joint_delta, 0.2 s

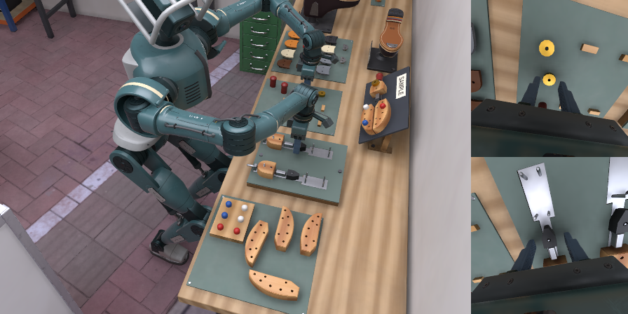R joints 98 11 -102 83 -81 81 -112, 473 4 42, 0 0 -100, 5 -100 0, 57. L joints 98 64 -101 108 92 -85 47, 433 307 42, 0 0 -100, 5 -100 0, 37. Torso joints 263. Base. Camera 605 -991 1058, -23 63 -74, 94 33 -1

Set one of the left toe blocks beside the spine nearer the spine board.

R525529514507519525518500 L500499500500500500501500 B500500500
